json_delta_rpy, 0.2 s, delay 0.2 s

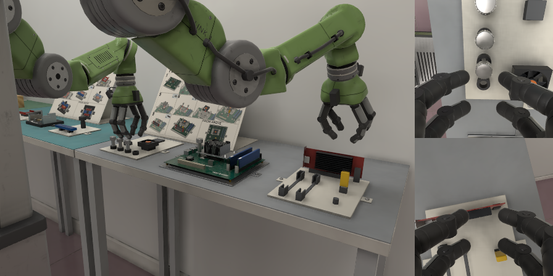R 569 -336 1020, 42 -7 -90, -17 -99 0, 30, tips 18 -23 147, 18 23 147, -18 23 147, -18 -23 147. L 427 270 953, 0 -7 -100, 100 0 0, 29, tips 18 22 147, 18 -23 147, -18 -22 146, -18 22 146. Base. Camera -232 -488 1192, 79 56 -25, 58 -82 1

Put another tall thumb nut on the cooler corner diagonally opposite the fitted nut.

{"right": {"grip": 0.24}, "left": {"position": {"x": 0.1, "y": 0.2, "z": -7.9}}}
